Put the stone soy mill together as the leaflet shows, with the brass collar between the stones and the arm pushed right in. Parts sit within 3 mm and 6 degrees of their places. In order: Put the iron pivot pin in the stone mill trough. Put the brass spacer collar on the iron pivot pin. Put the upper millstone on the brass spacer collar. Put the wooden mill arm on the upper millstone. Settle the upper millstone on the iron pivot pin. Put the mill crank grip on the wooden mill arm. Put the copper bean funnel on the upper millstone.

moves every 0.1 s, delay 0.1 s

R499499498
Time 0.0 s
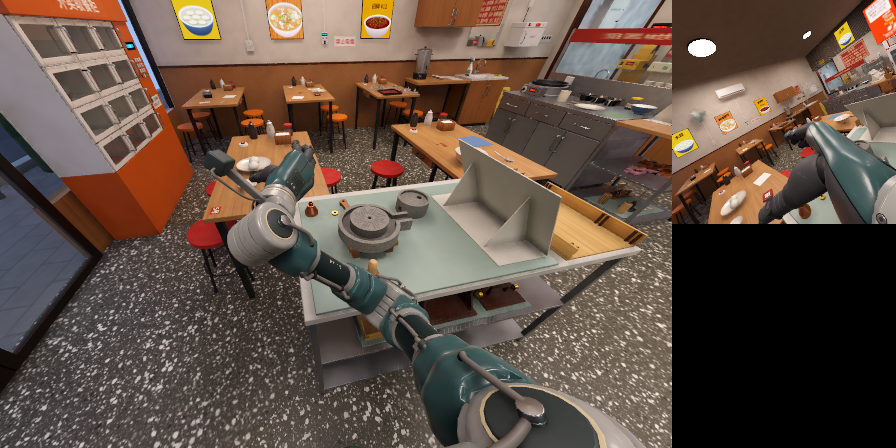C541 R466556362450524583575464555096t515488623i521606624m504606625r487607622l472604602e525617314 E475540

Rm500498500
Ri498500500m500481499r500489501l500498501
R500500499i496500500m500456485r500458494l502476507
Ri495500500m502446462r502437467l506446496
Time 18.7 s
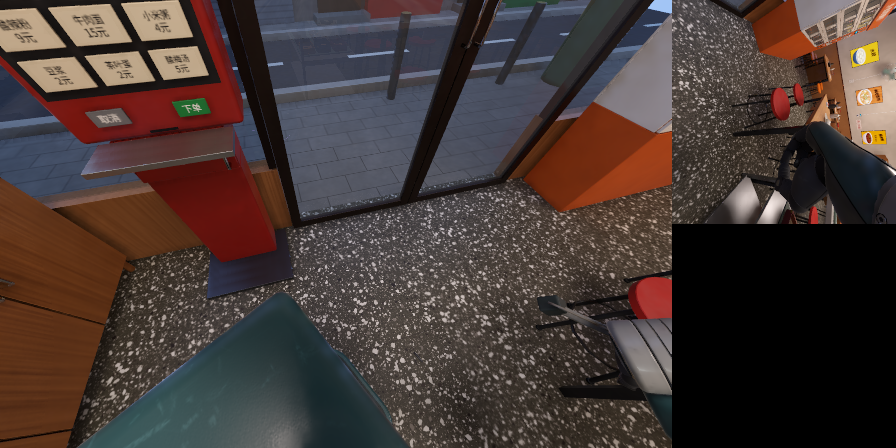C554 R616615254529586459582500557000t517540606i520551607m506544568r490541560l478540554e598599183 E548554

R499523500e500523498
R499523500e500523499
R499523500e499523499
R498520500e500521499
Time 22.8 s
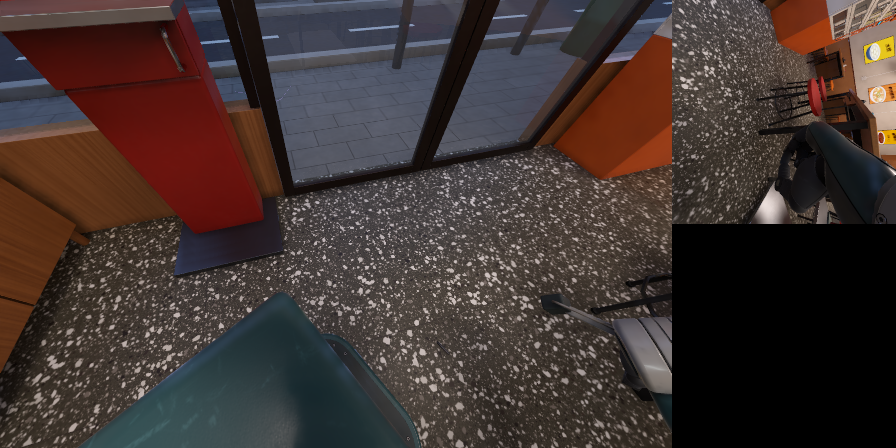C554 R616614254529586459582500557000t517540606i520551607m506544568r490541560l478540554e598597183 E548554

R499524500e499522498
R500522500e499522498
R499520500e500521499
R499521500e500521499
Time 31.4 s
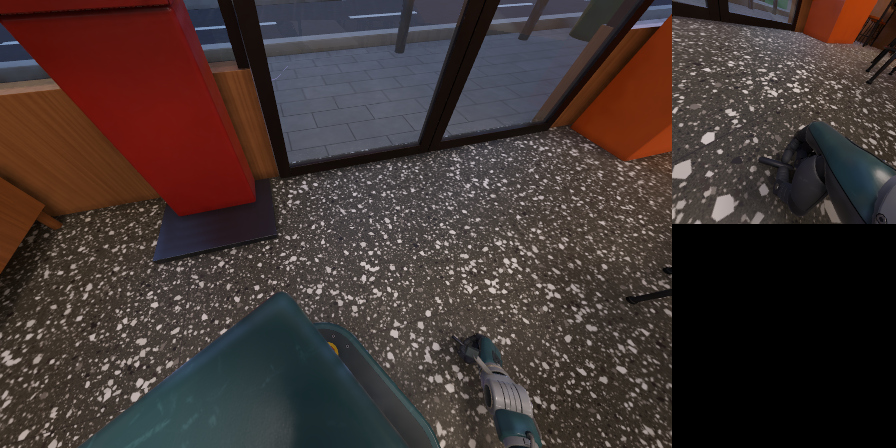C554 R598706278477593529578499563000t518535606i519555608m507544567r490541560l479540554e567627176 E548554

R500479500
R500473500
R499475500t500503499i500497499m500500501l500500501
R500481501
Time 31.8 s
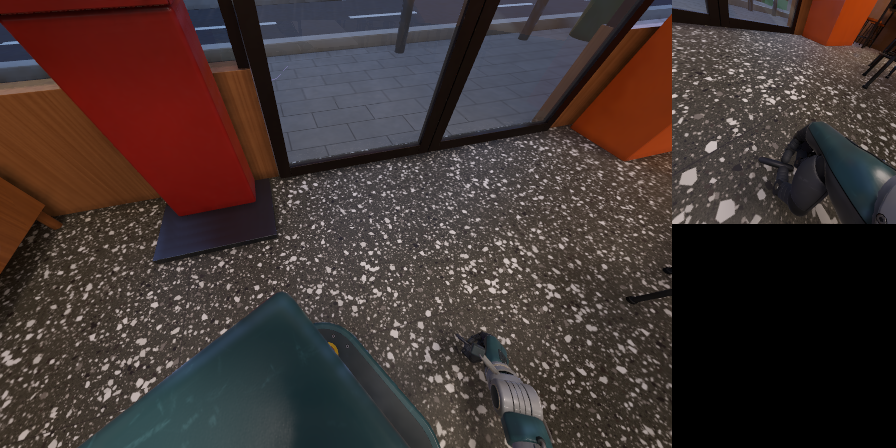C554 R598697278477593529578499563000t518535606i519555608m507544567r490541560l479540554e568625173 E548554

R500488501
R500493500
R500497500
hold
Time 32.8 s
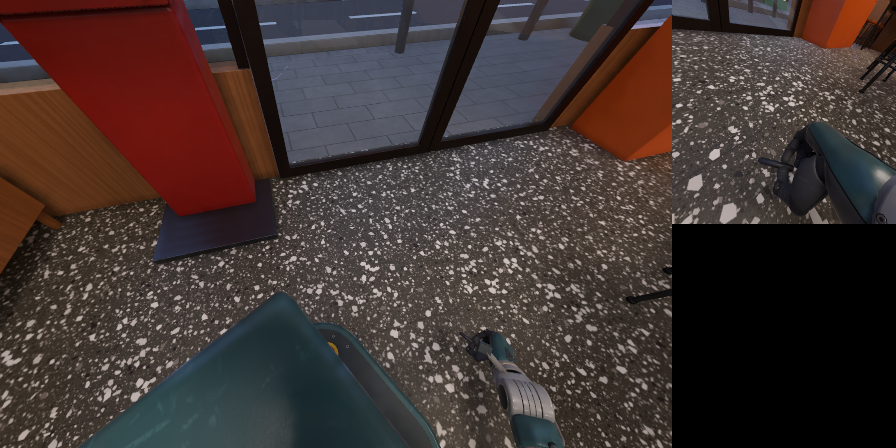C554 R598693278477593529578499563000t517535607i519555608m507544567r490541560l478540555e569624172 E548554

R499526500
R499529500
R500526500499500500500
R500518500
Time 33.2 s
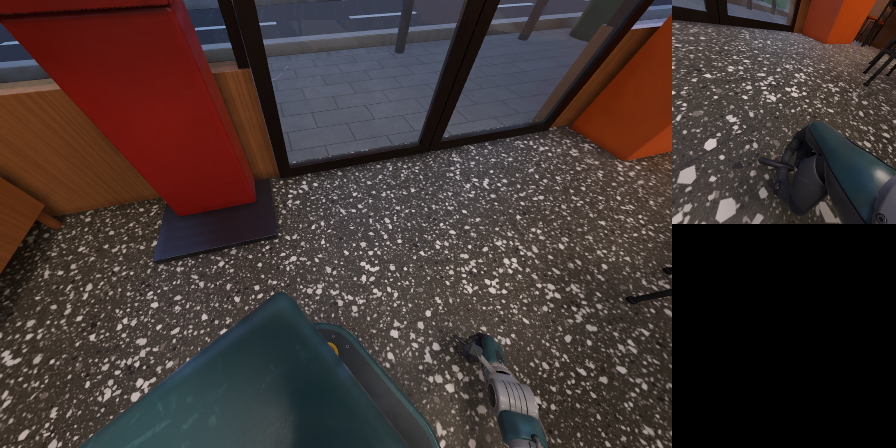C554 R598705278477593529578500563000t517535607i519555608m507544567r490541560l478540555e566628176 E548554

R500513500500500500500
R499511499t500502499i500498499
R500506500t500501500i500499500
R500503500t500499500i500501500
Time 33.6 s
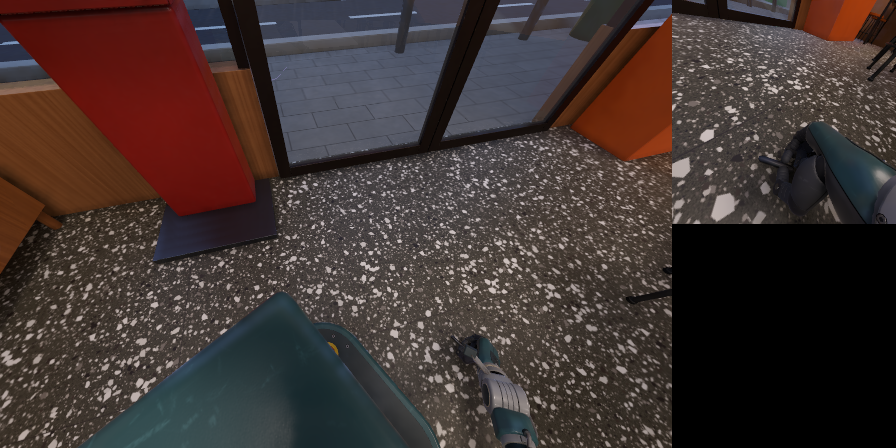C554 R598709278477593529578500563000t517535607i519555608m507544567r490541560l478540555e566629178 E548554

Rt500498500i500502500
Rt500498500i500503500
Rt500497501i500503500
Rt500494501i499508500m500500501r500500501l500500501
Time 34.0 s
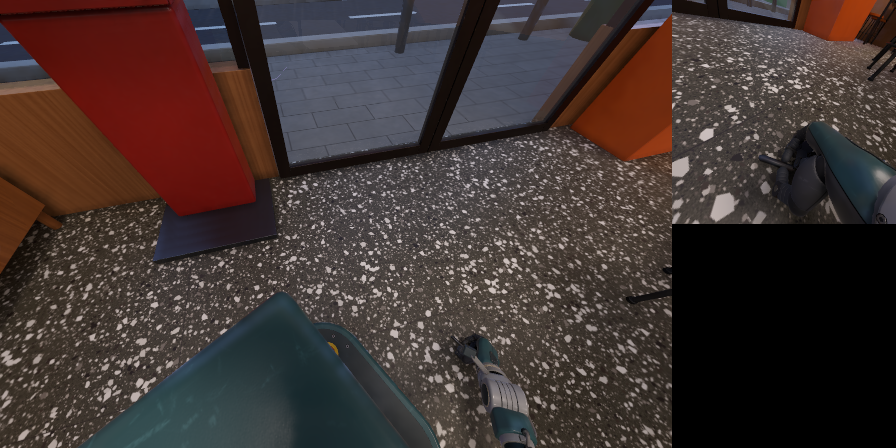C554 R598710278477593529578500563003t517533606i519557608m507544568r490541560l478540555e566629178 E548554

Rt499492501i498510500m500500504r500499503l500500502
Rt499492500i498509499m500500505r500498503
R500502500i499504500m500500504r500499503l500500502
R500504500t500500501i500499500m500500503r500500503l501499503
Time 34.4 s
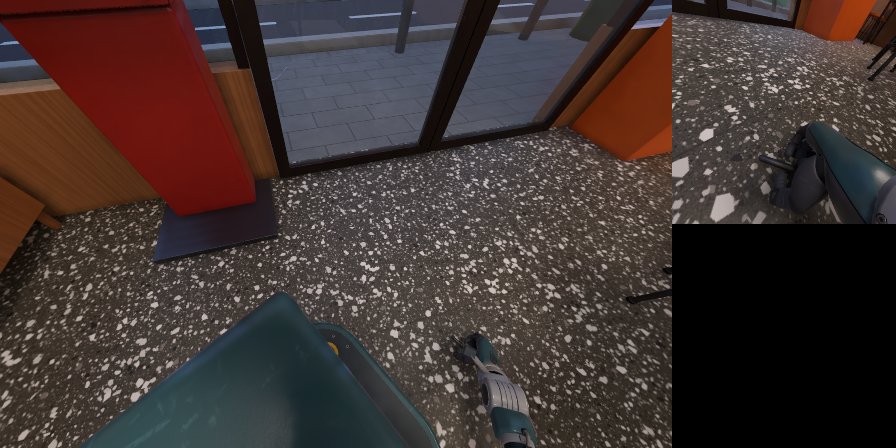C554 R598710278477593529578500563015t517525606i517567607m507544572r490540563l478540557e566629178 E548554

R499504499t500501500i500498500
R499505499t500505499i501496499m500500498r500501499l501499500
Rt500505499m500500497r500500497l500500497
Rm500500497l501500497
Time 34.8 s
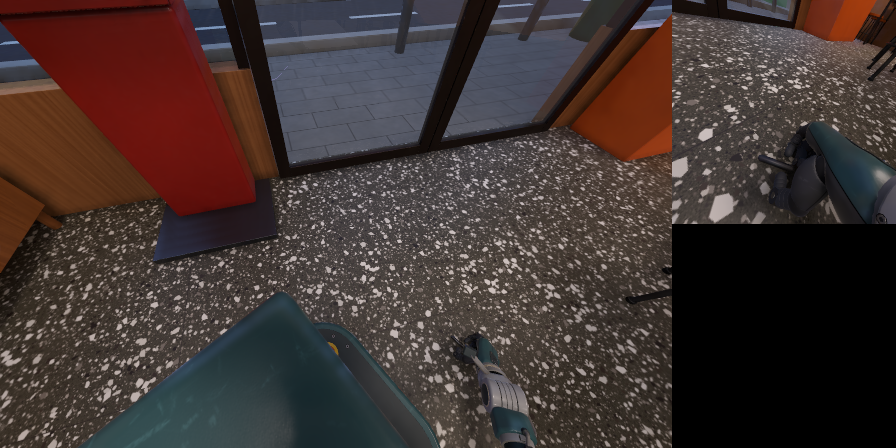C554 R598710278477593529578500563012t518527605i518564606m507544572r490540564l479539558e566629179 E548554

Ri500497500m500500497r500500497l501500497
Rt499504500m500500497r500500497
Rt499504500i500497500m500500497l500500498
Ri500497500m500500497r500500497l500500498
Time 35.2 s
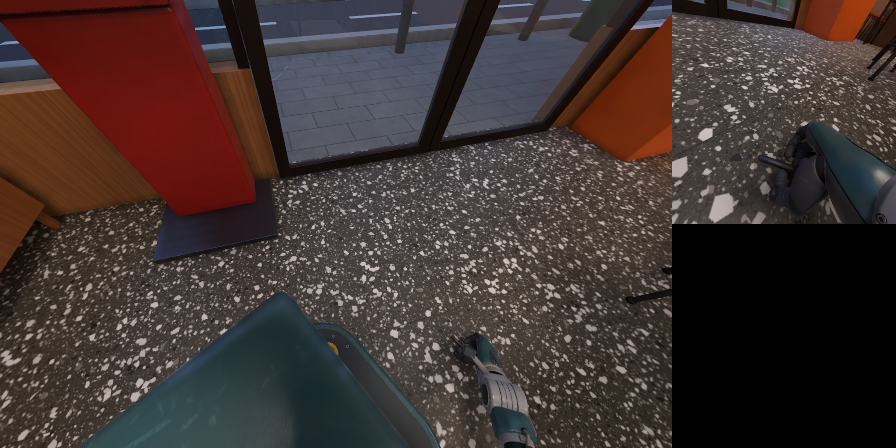C554 R598710279477593529578500563008t518530605i518562606m507544567r491540560l479539554e566629179 E548554

Rm500500497l500501498
Ri500499500m500500497r499501498
Ri500501501m500500499r499502500l500501500
R498504499t499500501m500500502r500501501l500500501
R498503498t499500501i500499501m500500504r500500503l500500502
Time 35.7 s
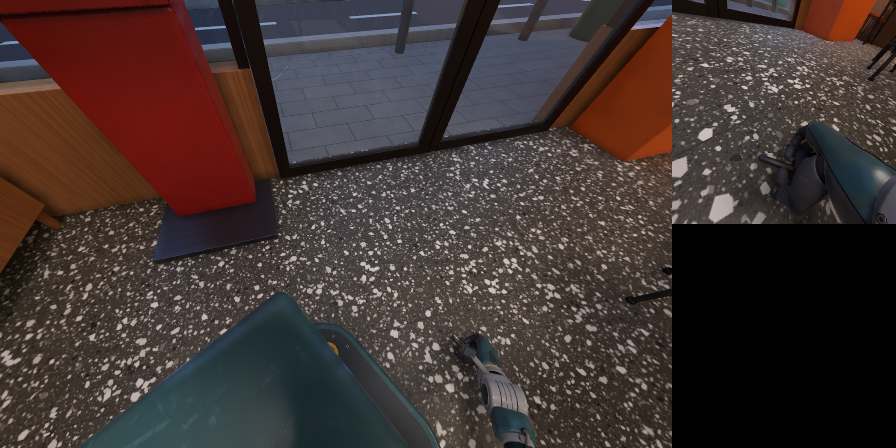C554 R598710278477593529578500563006t518532605i518562606m507544565r490541559l479541553e566629179 E548554

Rt499501500i500497500m500500502r500500501
R498503499t499502500m500500499r500501499l501500500
Rl500500498
Ri500497500m500501498r500501498l500501498
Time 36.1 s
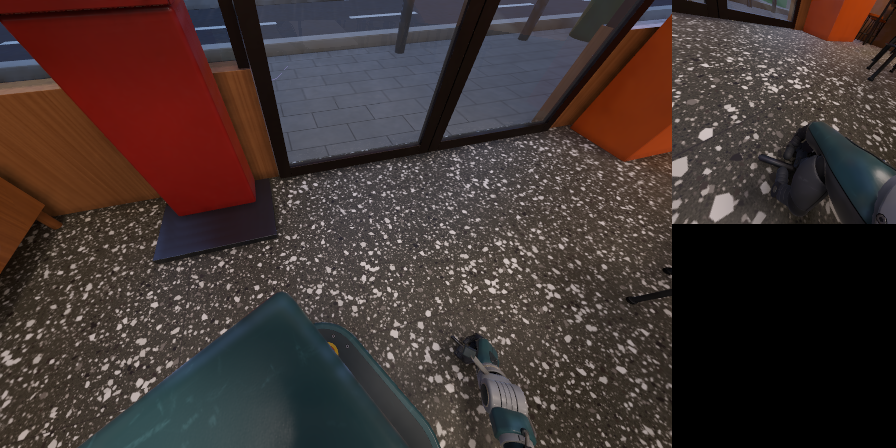C554 R598710278477593529578500563004t518533605i518560606m507544566r490542559l479540554e566629178 E548554

Rt499502500
hold
hold
Rt499502500i500498500m500500499
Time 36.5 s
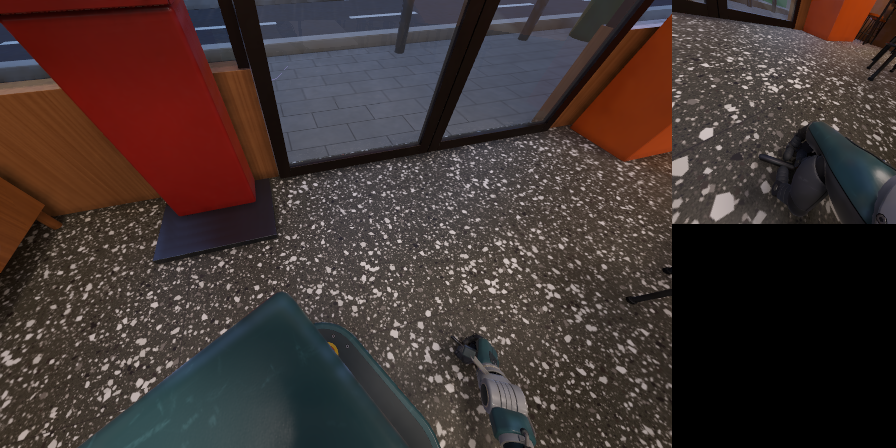C554 R598710278477593529578500563003t518534605i518559606m507545565r490542558l478541552e566629178 E548554

hold
Rt500503500i501496500r500500499l500500499
R499502499t500504499m500500499
R499501499r499501498
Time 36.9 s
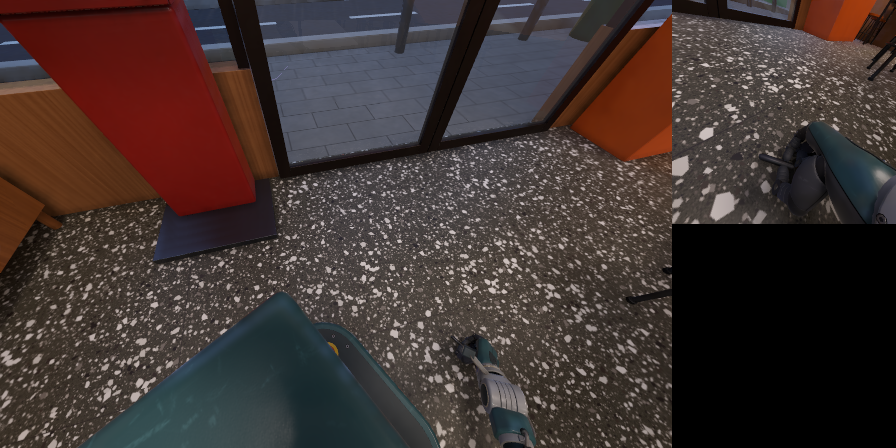C554 R598710278477593529578500563001t518535605i519557606m507545564r490542557l478541552e566629178 E548554

Rt500504499i500497499m500500499
Ri500496499
Rt500504499
hold
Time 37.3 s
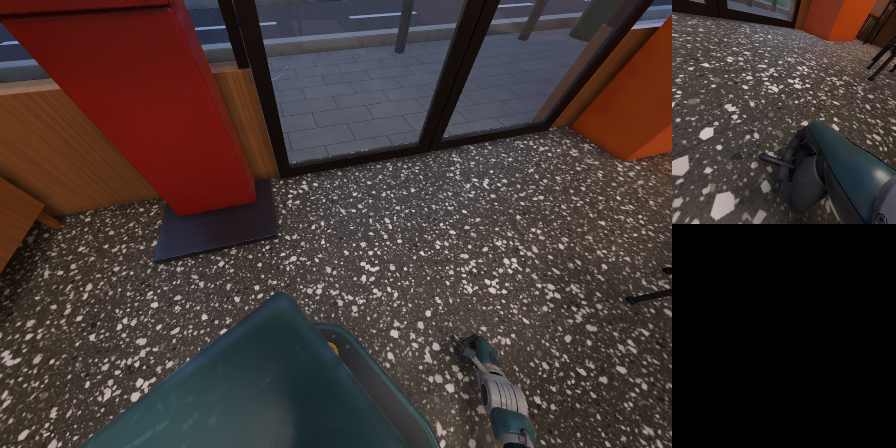C554 R598710278477593529578500563000t518536605i519556607m507545563r489543556l478541551e566629178 E548554

hold
R499498500
R499495500
R500492500
R500491500t500502499i501498499e505496496
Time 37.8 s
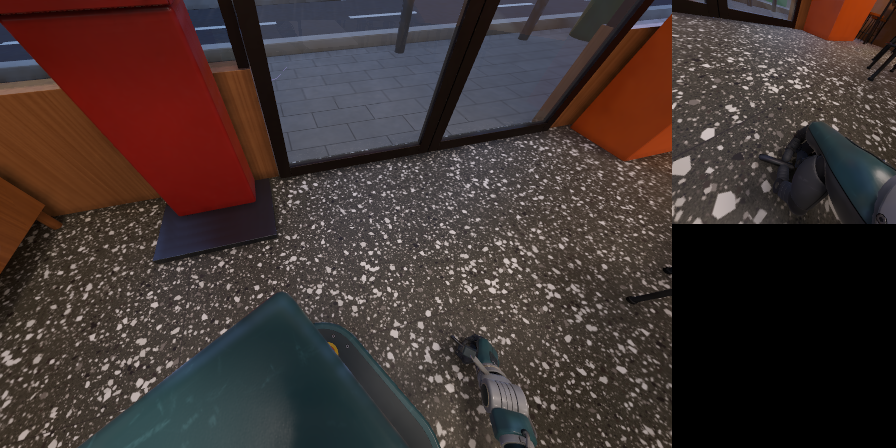C554 R597708278477593528578500563000t518536605i519556607m507545563r489543556l478541551e566629177 E548554

R500490500t499501500m500500502r500499502l501500501
R500489500t500501500m500499503r500499503l501499502
R500485501i500498499m500499503l501499502
R500481501t500502499m500500502
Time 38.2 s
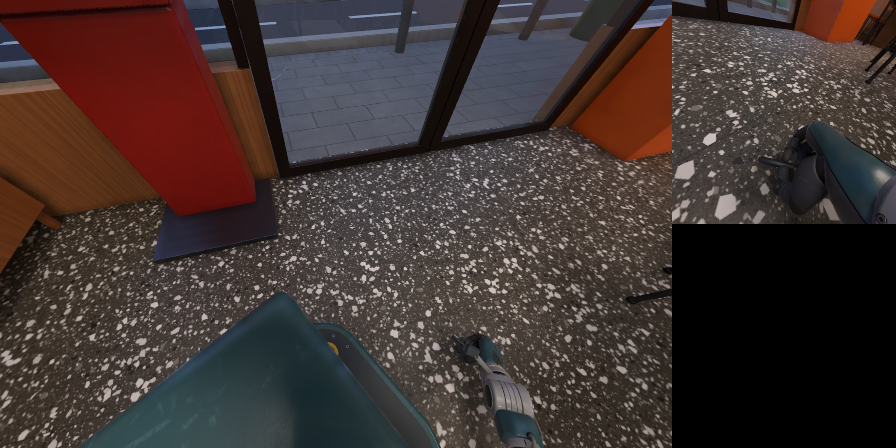C554 R597704278477593529578500563000t518536606i519556607m507544566r490542559l479541553e567627175 E548554

R500481500
R500484500
R500489500m500500501r500499501l500500501
R500493500
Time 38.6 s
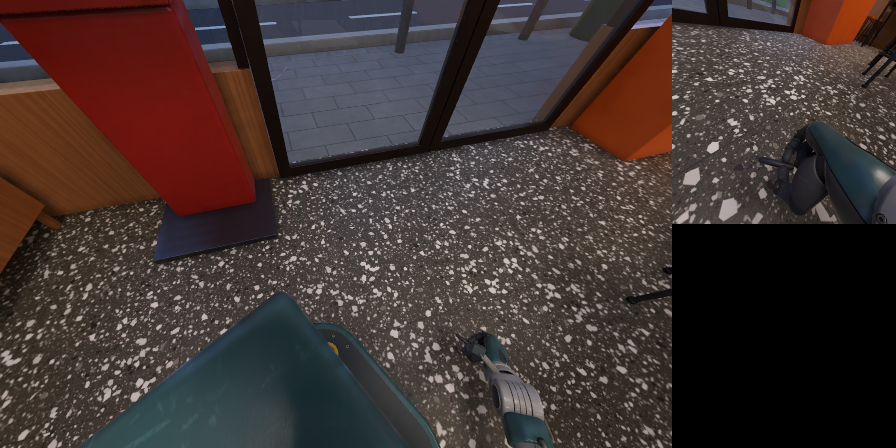C554 R597697278477593529578500563000t518536606i519556607m507544567r490542559l478540554e568625173 E548554

R500497500
hold
hold
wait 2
R500491500
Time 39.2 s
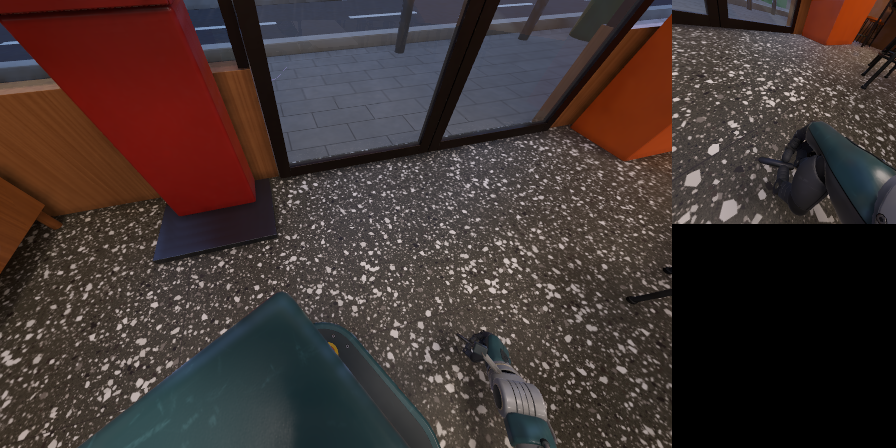C554 R597697278477593529578500563000t518536606i519556607m507544568r490541560l478540554e568625173 E548554

R500481500
R501472499
R502469497499499498500
R507465491498497494500t501502499
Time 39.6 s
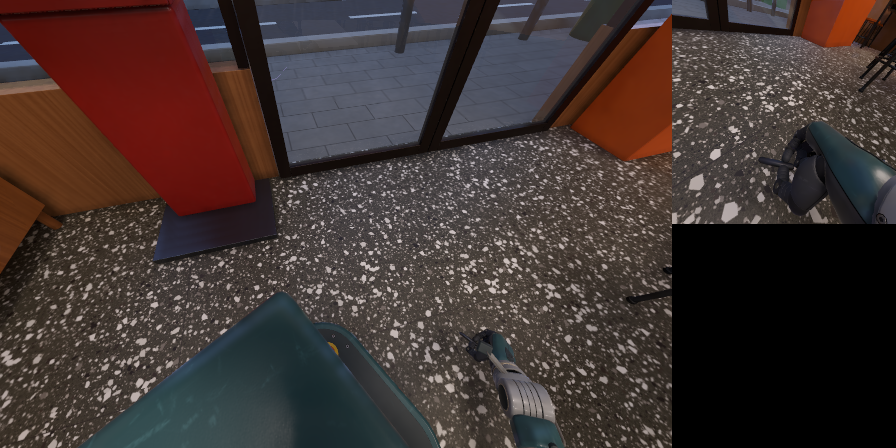C554 R598688278477593529578500563000t518536606i519556607m507544568r490541560l478540554e571622170 E548554

R512462485496495489500
R516460479495494485500
R518459475494493483500t500503499m500500499r500501500
R519458473493492481500t500504499i500497499r500501499l501500499
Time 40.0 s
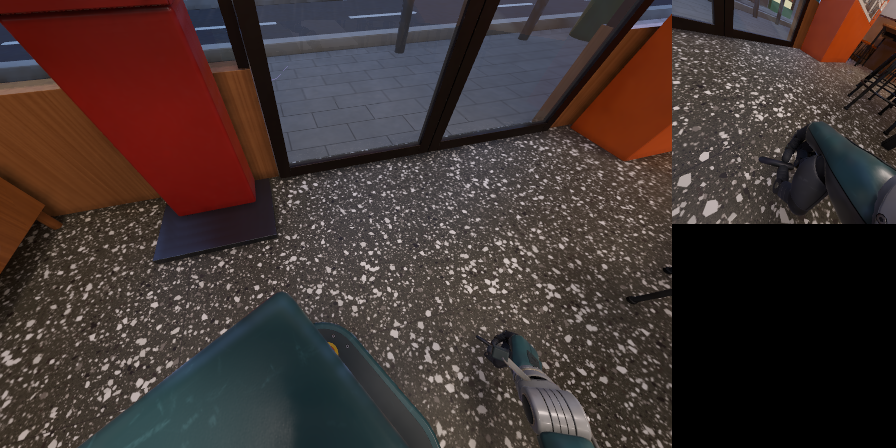C554 R603673271492597522573491568000t518536606i519556607m507544568r490541560l478540554e575612161 E548554

R520458474493492481500m500500498r500501498l501501498e515462476
R520458474494492481500t501504498i501496498m500500497r500501497e514458477
R520459474494492481500t501505497i501495497l500501498
R519459473494492482500t501504498m500501498r500501498
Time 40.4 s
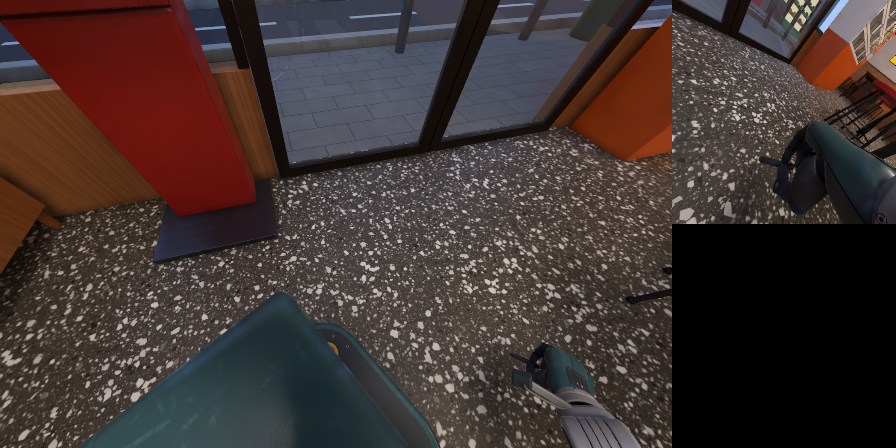C554 R613656259517598513560479577000t518536606i519556608m507544565r490542558l479541552e581596151 E548554

R520459473493492482500t501505497
R520459473493493481500t500503498i500497498
R520460473494493481500t500502499i500498499m500500501r500499501l500500501
R520460473494492481500m500499502r500499502l501499502
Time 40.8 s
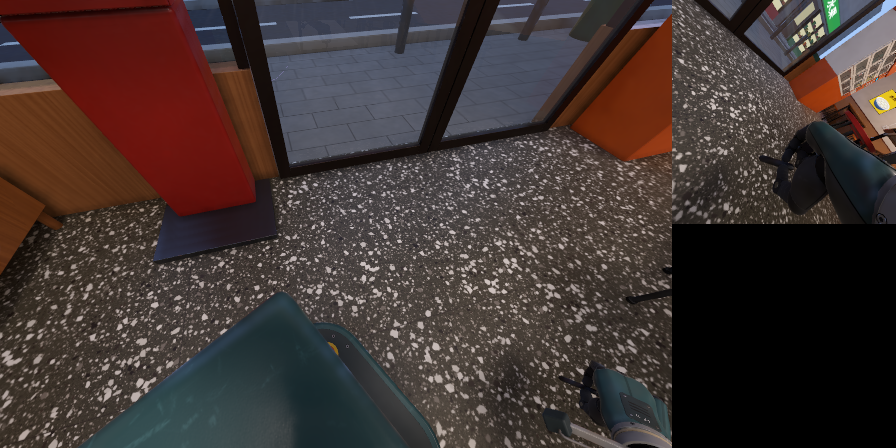C554 R622638247542591507545473585000t518536606i519556607m507545563r490543556l478542551e584571143 E548554

R519459474493492481500m500499503r500499502e507409503
R519459474493492481500r500499502l501499502
R521459473494492481500
R520460472494492482500m500500501
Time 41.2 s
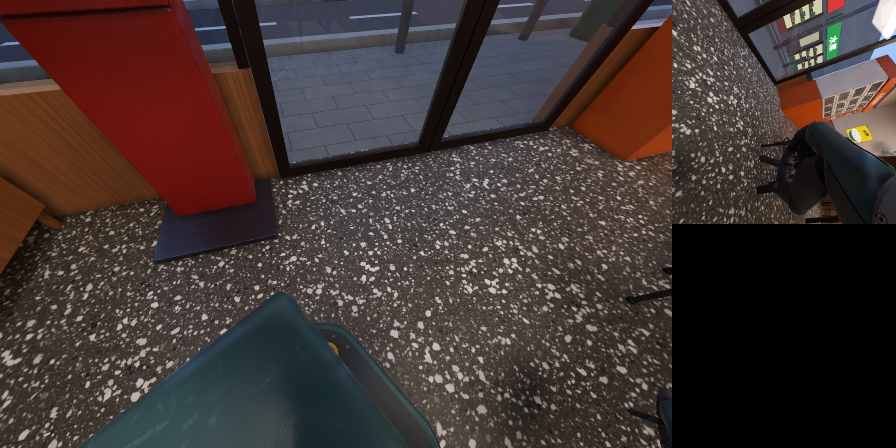C554 R631621236564577506526471592000t518536606i519556608m507544566r490541559l479540554e584537145 E548554

R520460472494493482500
R521461472493493481500
R521461472493492481500e474475492
R520462472494493481500e474481490
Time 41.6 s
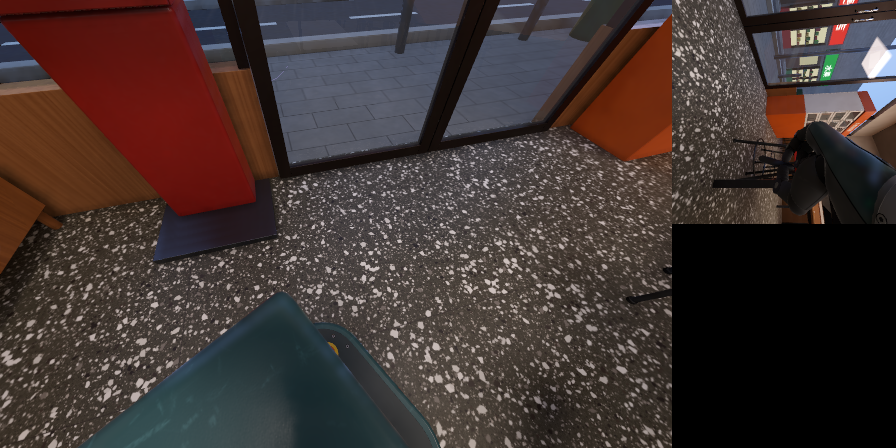C554 R641604224581558508508475597000t518536606i519556608m507544567r490541560l479540554e573522142 E548554

R519464474494493483500e475488489
R515472480495494486500e481495491
R510480486497496490500
R505490494498498495500
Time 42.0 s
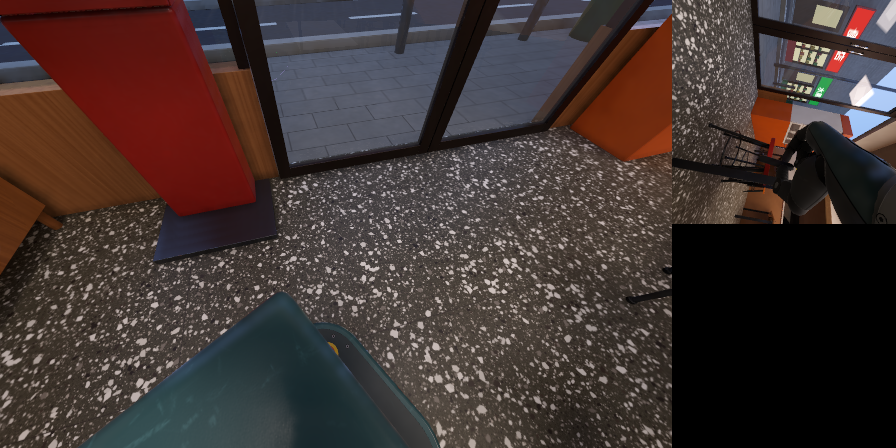C554 R648590215591539512494482598000t518536606i519556608m507544567r490541560l479540554e565519139 E548554

R502495498
hold
hold
R499500501
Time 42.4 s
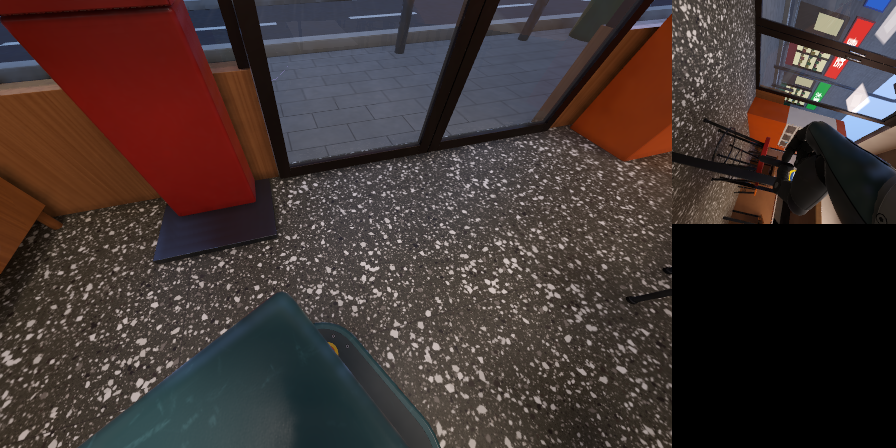C554 R649588213592537513493484598000t518536606i519556608m507544567r490541560l479540554e564518139 E548554

hold
R499499501
R499496501e501498500
R499493500e501495500
R500489500e501491500
R500487500e501488500
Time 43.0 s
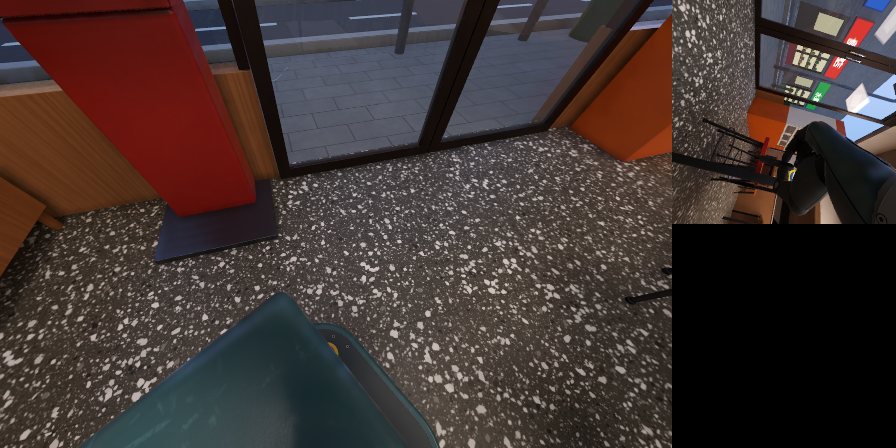C554 R649588213592537513493484598000t518536606i519556608m507544567r490541560l479540554e564518139 E548554

R499483500e501485500
R499480500e501482499
R499477501e501479499
R500474501e500477500
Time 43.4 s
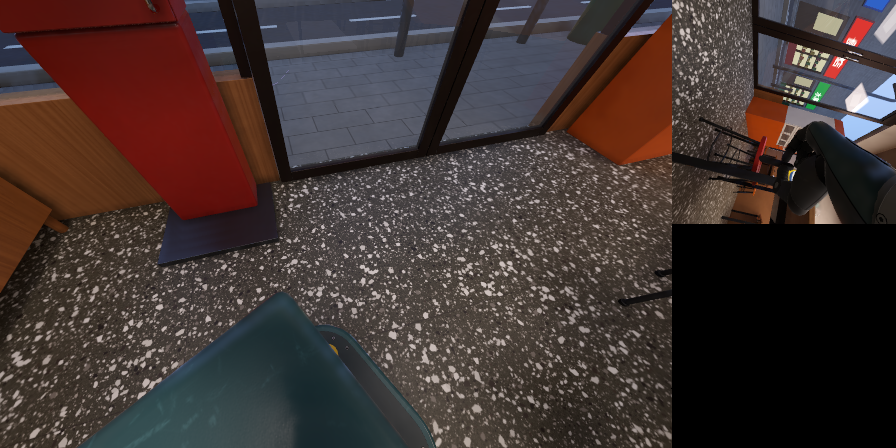C554 R649588213592537513493484598000t518536606i519556608m507544567r490541560l479540554e564517139 E548554

R499472501e498476500
R499473500e498477500
R499476500e500479500
R500477500e501480500
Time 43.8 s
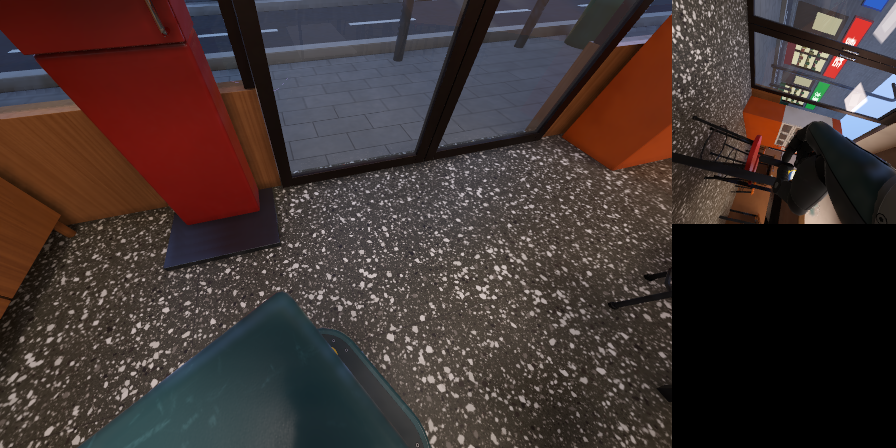C554 R649587214592537513493484598000t518536606i519556608m507544567r490541560l479540554e563516139 E548554

R500477500e501480499
R499477501e501479500
R499478501e501479500
R499479501e501480500
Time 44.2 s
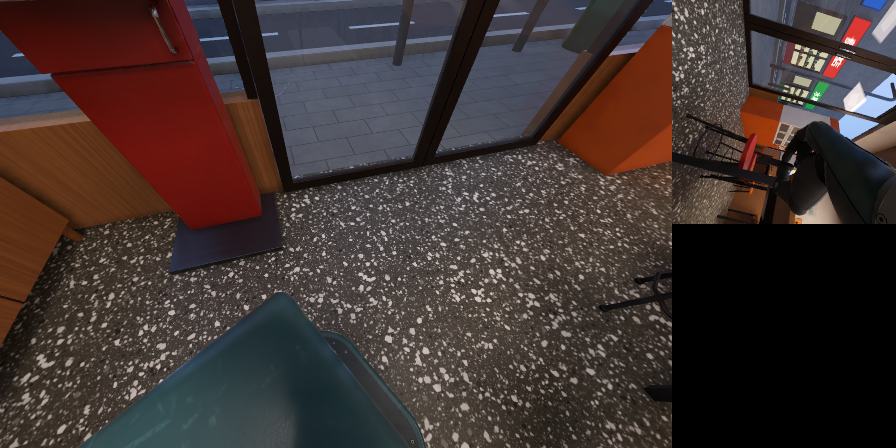C554 R649587214592537513493484598000t518536606i519556608m507544567r490541560l479540554e563517139 E548554

R499477500e500480499
R499476500e500479499
R499477500e501479500
R500477501e501479500
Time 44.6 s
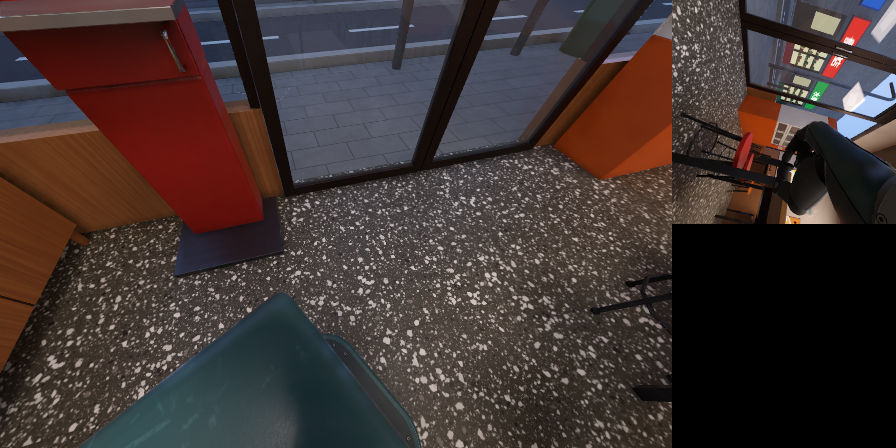C554 R649587214592537513493484598000t518536606i519556608m507544567r490541560l479540554e563517139 E548554

R500478501e501480500
R499478500e501480500
R499479500e501480500
R499479501e501481500
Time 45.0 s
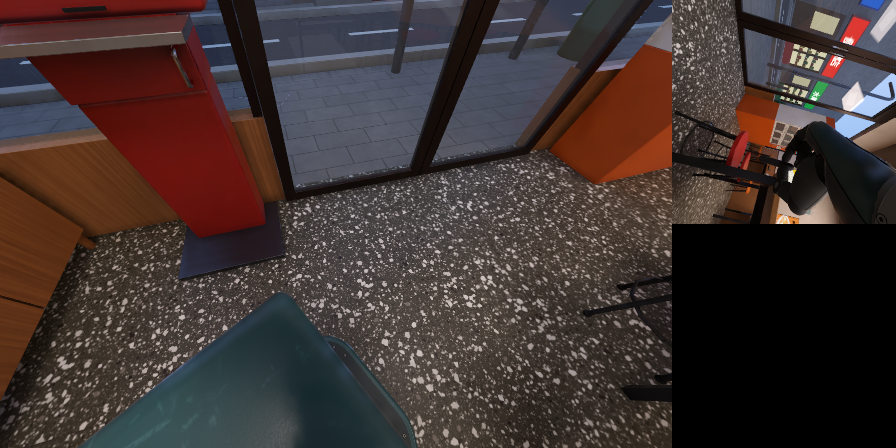C554 R649587214592537513493484598000t518536606i519556608m507544567r490541560l479540554e563516139 E548554

R499479501e501481499
R499477501e500480499
R499477500e500479499
R499478500e501480500
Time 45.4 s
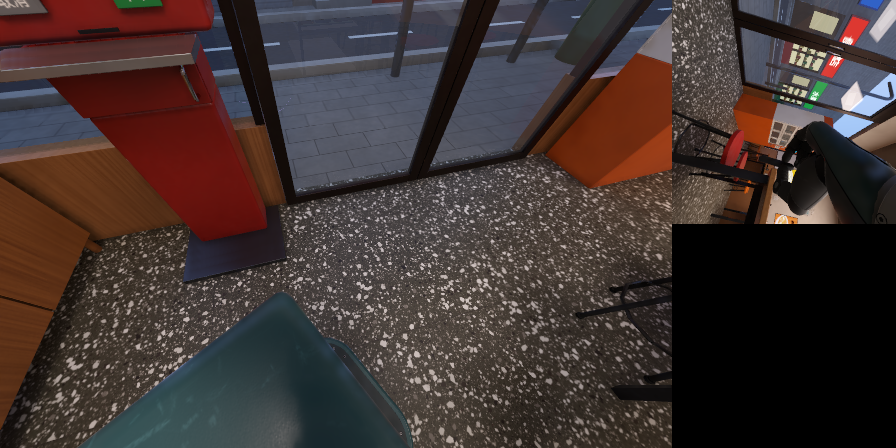C554 R649587214592537513493484598000t518536606i519556608m507544567r490541560l479540554e563516139 E548554

R499478500e501479500
R499478501e501480500
R499479501e501481500
R499480501e501482500
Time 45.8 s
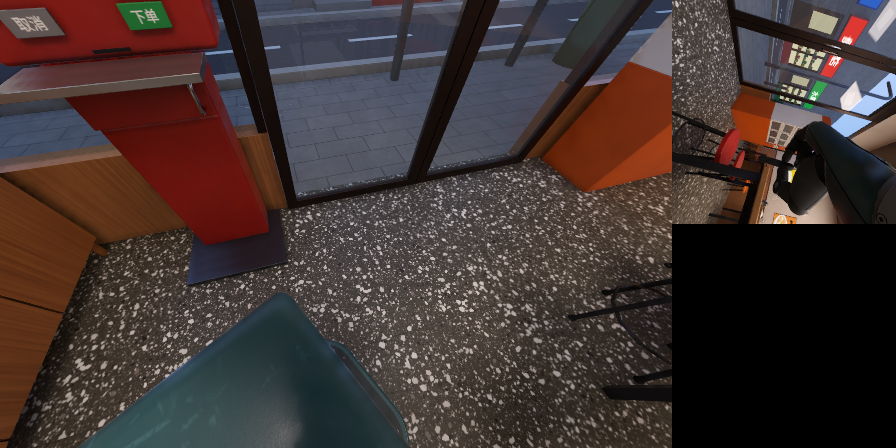C554 R649587214592537513493484598000t518536606i519556608m507544567r490541560l479540554e563517139 E548554

R499479500e500481499
R499477500e500480499
R499477501e501479500
R499478501e502480500
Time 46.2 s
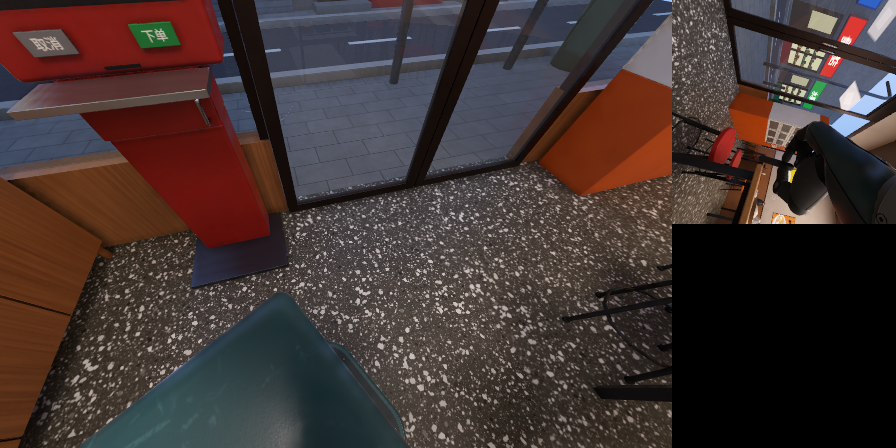C554 R649587214592537513493484598000t518536606i519556608m507544567r490541560l479540554e563516139 E548554

R499478501e501480500
R499479500e501481499
R499478500e501480500
R499477501e501479500
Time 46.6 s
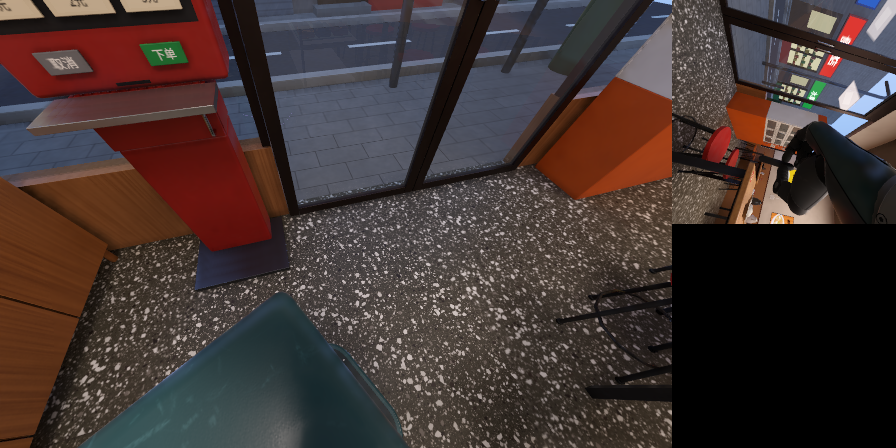C554 R649587214592537513493484598000t518536606i519556608m507544567r490541560l479540554e563517139 E548554

R499477501e501479500
R499477501e501479499
R499478500e501479499
R499480500e503480500
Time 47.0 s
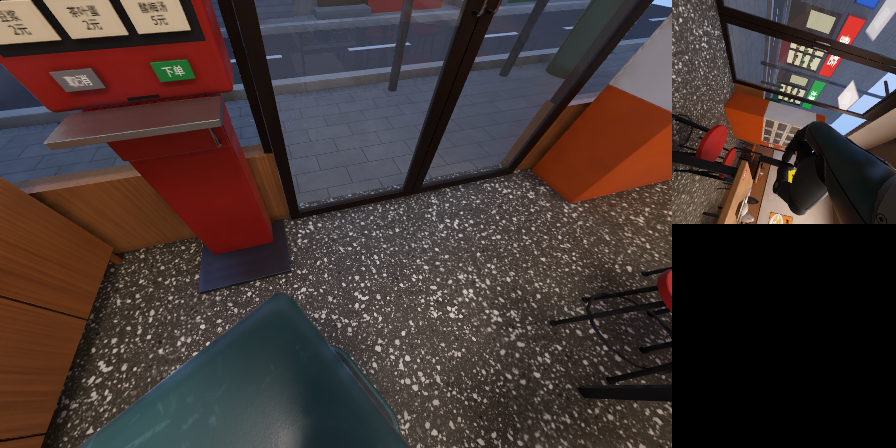C554 R649587214592537513493484598000t518536606i519556608m507544567r490541560l479540554e563517139 E548554

R499484501e504483500
R499487501e503488500
R499491501e501492500
R499493500e500496500
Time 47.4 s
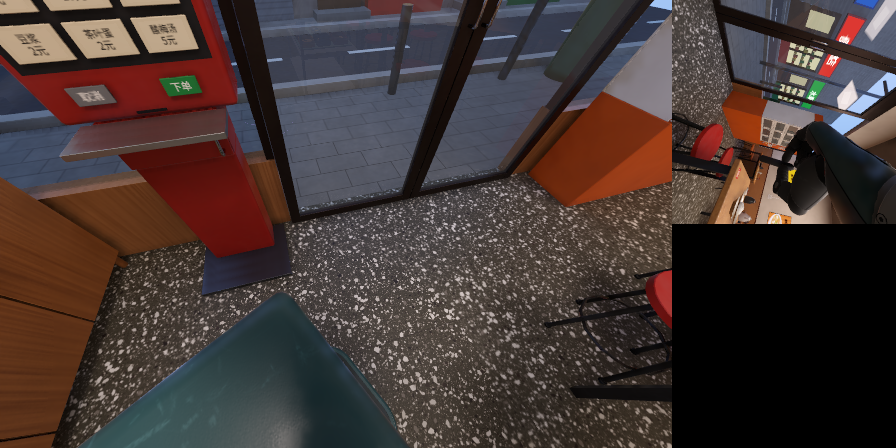C554 R649589214592537513493484598000t518536606i519556608m507544567r490541560l479540554e564518139 E548554

hold
hold
R498499501
hold
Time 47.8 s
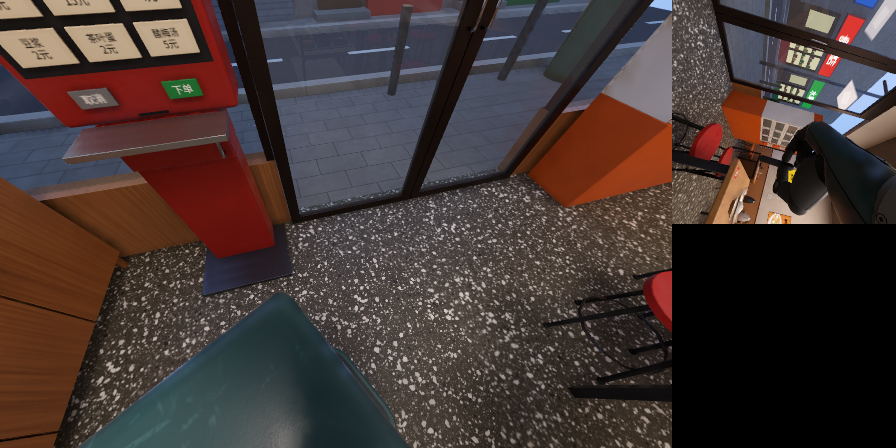C554 R649588214592537513493484598000t518536606i519556608m507544567r490541560l479540554e564518139 E548554

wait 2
R499495501e501498499
R499489501e501492499
R499483501e501485500
R499478501e500480500
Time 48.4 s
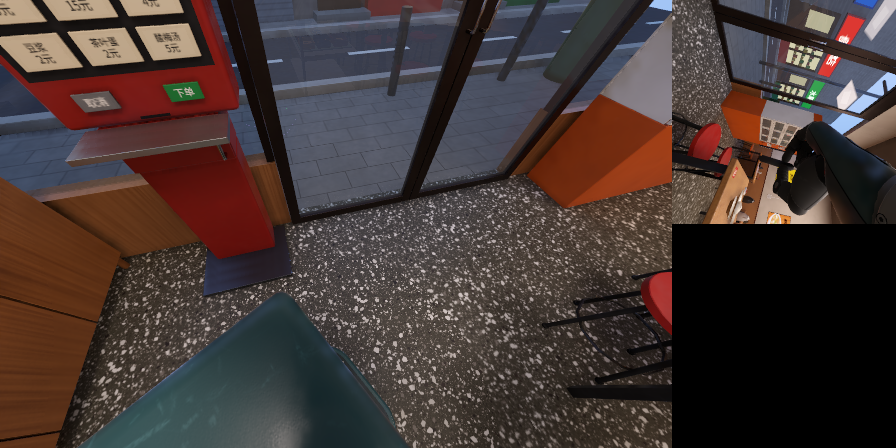C554 R649588214592537513493484598000t518536606i519556608m507544567r490541560l479540554e564519139 E548554

R499472500e498477500
R499472500e498477499
R498474501t499501499e499478499
R499477501e501479500
